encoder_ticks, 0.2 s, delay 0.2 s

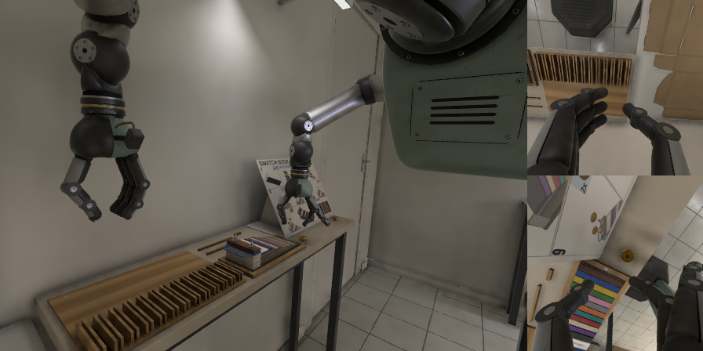R joints 99 42 -125 109 -60 -2 -58, 474 -234 897, 0 1 -100, -84 -55 0, 50, tips 0 -40 145, 23 98 133, 0 28 147, -23 99 133. L joints 123 55 -128 112 -74 13 53, 484 334 1041, -1 0 -100, -1 100 0, 21, tips 0 20 144, 23 -19 147, 0 -19 147, -23 -18 146. Torso joints 805. Base. Camera 28 496 1166, 63 -77 -14, -77 -64 5
3179,2525,628,3293,1360,2021,1384,50,0,-40,145,23,98,133,0,28,147,-23,99,133,3442,2675,592,3318,1209,2197,2650,21,0,20,144,23,-19,147,0,-19,147,-23,-18,146,805,0,0,2048

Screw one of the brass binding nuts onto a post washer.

3172,2569,627,3298,1360,2007,1200,33,0,-29,144,23,101,130,0,14,144,-23,102,131,3443,2675,592,3317,1208,2199,2650,22,0,20,144,23,-19,147,0,-19,147,-23,-18,146,803,0,0,2048
